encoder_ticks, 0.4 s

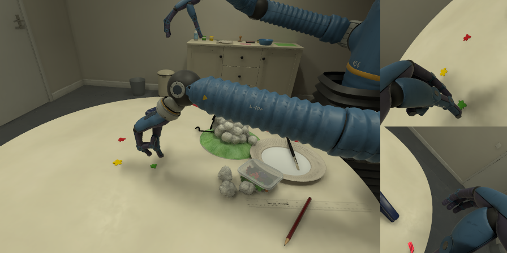R joints 111 10 -82 75 -114 86 -117, 874 126 338, 0 0 -100, 100 0 0, 116, tips 15 -27 139, 23 111 142, 6 111 142, -11 111 137. L joints 75 60 -61 80 66 -62 21, 878 575 52, -2 -1 -100, -100 -3 2, 8, tips 16 -23 144, 16 -57 141, 6 -35 79, -9 -32 69. Torso joints 238. Camera 693 1078 433, 13 -87 -48, -99 -16 2
3308,2166,1110,2897,749,3028,722,116,15,-27,139,23,111,142,6,111,142,-11,111,137,2897,2736,1355,2961,2796,1348,2284,8,16,-23,144,16,-57,141,6,-35,79,-9,-32,69,238

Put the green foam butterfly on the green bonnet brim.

3308,2165,1110,2896,749,3028,722,116,15,-27,139,23,111,142,6,111,142,-11,111,137,2883,2719,1351,2937,2775,1367,2289,6,15,-23,144,15,-59,142,6,-34,81,-8,-31,70,238
